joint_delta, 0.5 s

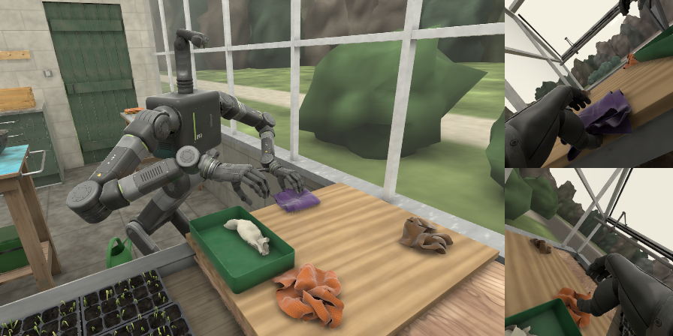R joints -4 61 5 137 -155 50 -136, 450 -299 994, 57 8 -82, 82 9 57, 50, tips 15 14 124, 21 79 125, 4 79 126, -12 80 122, -27 81 109. L joints 40 60 -87 117 -63 -33 117, 418 125 804, 56 -38 -74, -61 42 -67, 67, tips 15 -6 124, 21 -89 126, 4 -88 125, -13 -89 122, -27 -85 110. Torso joints 280. Base. Camera 779 -998 1379, -41 84 -36, 90 43 -4

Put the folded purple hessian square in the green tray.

R500500500500500500500501t500500500i500500500m500500500r500500500l500500500 L493504500500489499509484t500492500i500507500m500510500r500509500l500499499 B500500500
